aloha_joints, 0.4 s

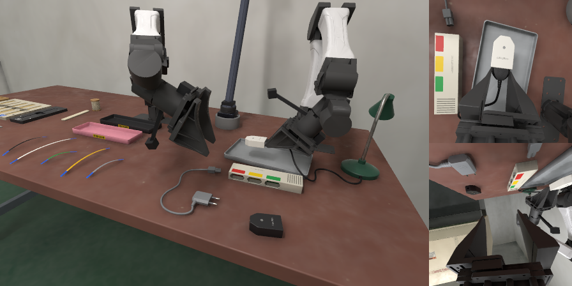R joints 34 36 74 33 36 -47, 432 89 913, -15 87 -47, -99 -17 -1, 66. L joints -10 -12 141 60 59 73, 229 204 862, -4 -53 -85, -100 8 0, 34. Camera 869 266 1135, -85 -31 -42, -36 93 4
[-0.175, -0.205, 2.458, 1.047, 1.027, 1.267, 0.46, 0.587, 0.633, 1.283, 0.573, 0.636, -0.822, 0.88]

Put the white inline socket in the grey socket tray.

[-0.168, -0.144, 2.578, 0.863, 1.029, 1.269, 0.32, 0.587, 0.633, 1.283, 0.573, 0.636, -0.822, 0.88]
